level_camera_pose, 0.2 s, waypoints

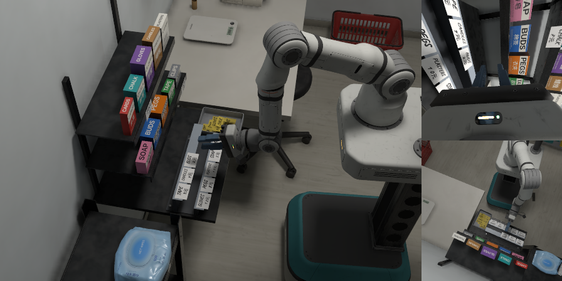R -25 1301 1100, -94 29 18, -29 -96 6, 26. Camera 1446, 0 76 65, 100 0 0
R494825525406529518471404506026

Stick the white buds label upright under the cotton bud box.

R498838528408534518467406506026
